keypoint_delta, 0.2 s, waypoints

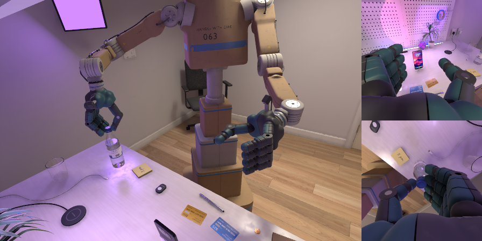R -368 389 780, -1 100 -1, -100 -1 -7, 19, tips 0 -27 180, 43 18 183, 14 18 183, -14 18 183, -43 18 183. L 139 347 492, -86 16 -49, -50 0 87, 94, tips 0 61 180, 43 -58 183, 14 -58 183, -14 -58 183, -43 -58 183. Camera 639, -3 44 90, 100 8 0

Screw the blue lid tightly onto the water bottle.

R455505560484500505514500500t500522492i500490496m500489496r500489496l500490496 L500499499498502505503504497t500501500i500500500m500499500r500499500l500499500
